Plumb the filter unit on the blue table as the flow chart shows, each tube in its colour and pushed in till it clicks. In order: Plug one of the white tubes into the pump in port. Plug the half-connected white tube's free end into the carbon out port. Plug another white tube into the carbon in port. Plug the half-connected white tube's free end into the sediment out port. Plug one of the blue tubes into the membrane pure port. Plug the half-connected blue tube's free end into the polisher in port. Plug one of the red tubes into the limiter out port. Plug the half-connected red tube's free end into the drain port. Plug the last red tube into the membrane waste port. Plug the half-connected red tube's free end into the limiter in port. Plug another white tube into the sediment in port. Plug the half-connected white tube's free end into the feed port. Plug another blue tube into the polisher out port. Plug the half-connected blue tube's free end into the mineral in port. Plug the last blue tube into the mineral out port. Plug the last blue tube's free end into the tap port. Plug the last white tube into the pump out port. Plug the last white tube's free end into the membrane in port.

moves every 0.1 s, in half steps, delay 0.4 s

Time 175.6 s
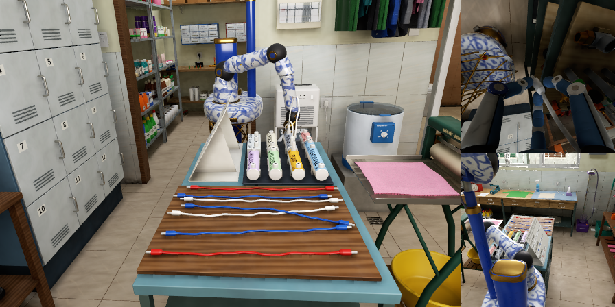C522 R558670640474594478459469415021t500482647i516509647m484510647e553533657

R501496502t500513492i480488487m519489488
R501482506t500520487i472483478m528484479
R500460512t500521487i472484478m528484479
R497430515501496497500i472485478
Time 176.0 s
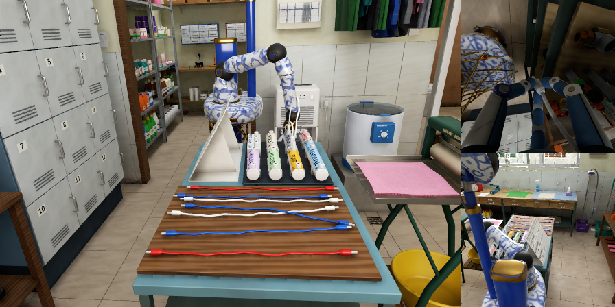C522 R558670640474594478459469414013t500487647i513508648m486508647e553533657

R496404516501492497500m527486480
R490382511502484496500e437392511
R485372502503476494500i472486479
R479364496505470493500
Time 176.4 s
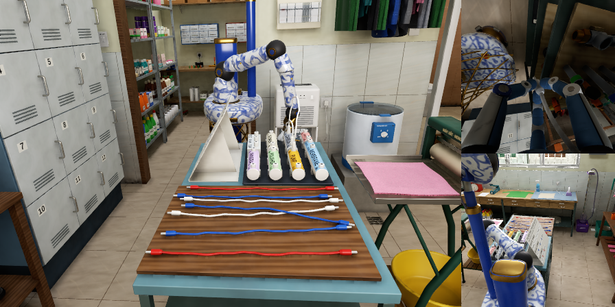C522 R558665642475594478459469414009t500489646i511506646m488506646e552529658

R478362494505468493500
R478358494507468492500
R475362489506464490500
R472368479502456492500
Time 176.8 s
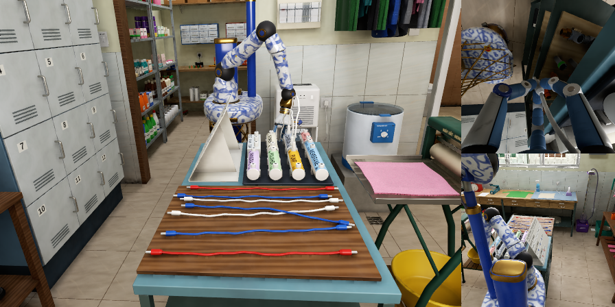C522 R556640643483596476470472409009t500489646i511506646m488506646e540507662

R468378465499446491500
R464406447496436493500
R465436428492428493500
R477480409488432495500
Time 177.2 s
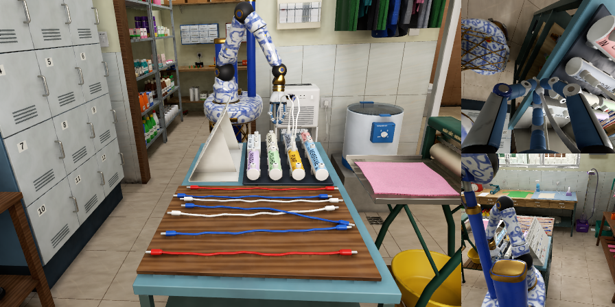C522 R552611642496597476492476403009t500489646i511506646m488506646e515485671

R492516403487444494500
R504548424491464496500
R508564451494480497500t500519488i471487479m528486480
R509558481
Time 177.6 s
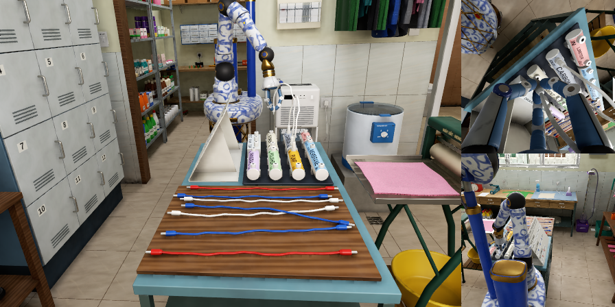C522 R545594630513596474535471411009t500489646i511506646m488506646e495476684

R504538495497498499500
R500518500
hold
hold
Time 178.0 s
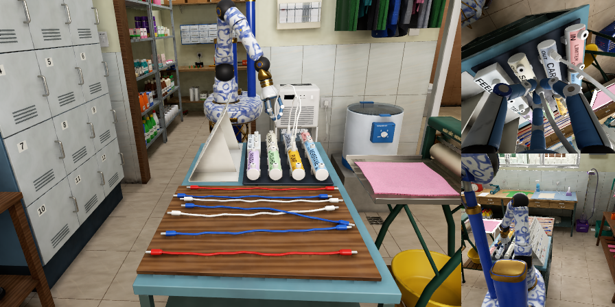C522 R546604616522594474554466423009t500489645i511506646m488506646e493481668

R499500503
R491504508
R481508516
R477510520501500502500
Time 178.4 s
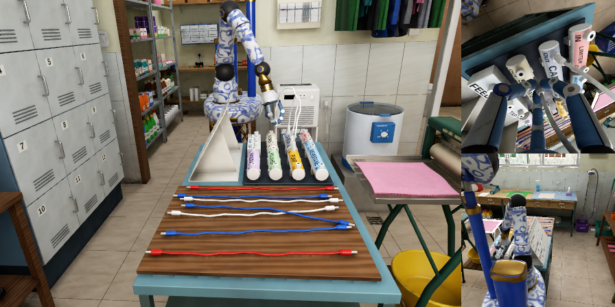C522 R547607616522594473554465423009t500489645i511506646m488506646e497483666

R478510518m529487479
R484510509
R492510498
R498510492
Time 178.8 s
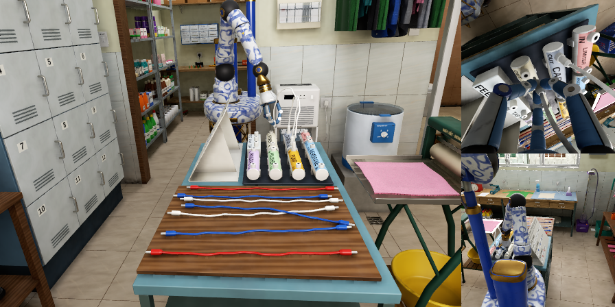C522 R544609618522594473554465423009t500489645i511506646m488506646e497483667

R499510491
R501510497
R500510500
hold
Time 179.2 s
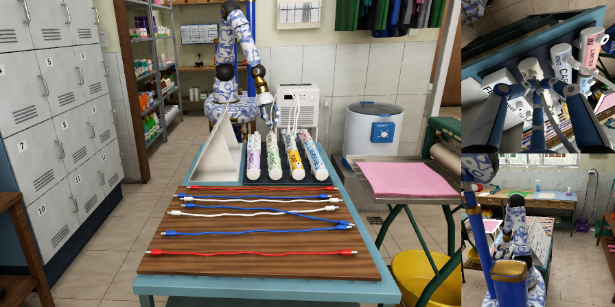C522 R541611619522594473554466423009t500489645i511506646m488507646e498482667

hold
R500502500t500518489i471487478
hold
hold
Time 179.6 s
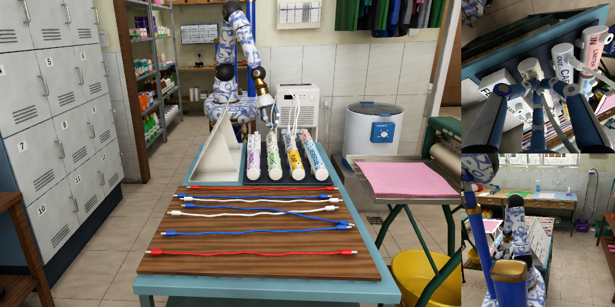C522 R542613619522594473554466423008t500490645i511507646m488507646e500483666

R499508498
R499512498
R500514500
R500514500
R499518498
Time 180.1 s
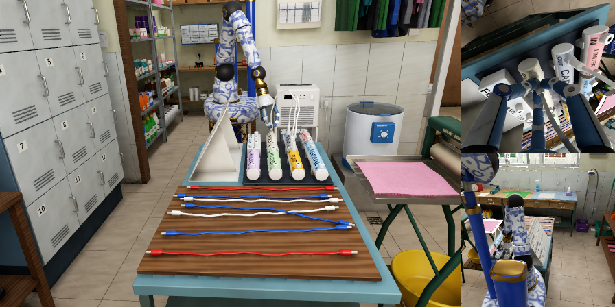C522 R541613619522594473554465423008t500490645i511507646m488507646e500483666

R499520498
R501520497
R500500500t500518488i473483479m526484480
R501500497
